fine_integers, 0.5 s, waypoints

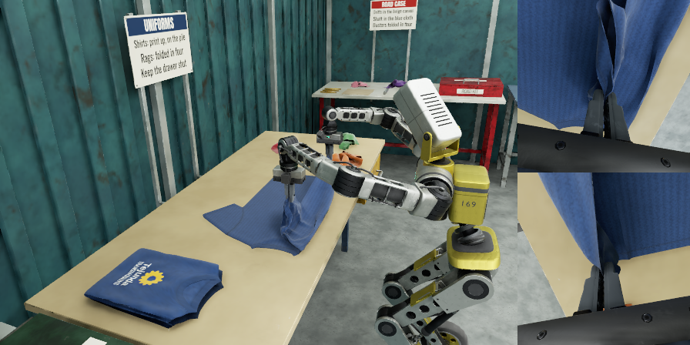R 499 -265 948, 0 0 -100, 100 -3 0, 4. L 540 204 947, 0 1 -100, -100 3 0, 4. Base. Camera 90 1535 1620, 37 -85 -37, -93 -37 -5
49946,-26537,94784,-22549,-21849,-10,360,53983,20383,94729,-21899,22487,70,383,0,0,0

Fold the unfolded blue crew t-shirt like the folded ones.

48292,-26772,98897,-22521,-21875,2,0,49365,20486,98598,-21910,22498,101,261,1,-1,-2
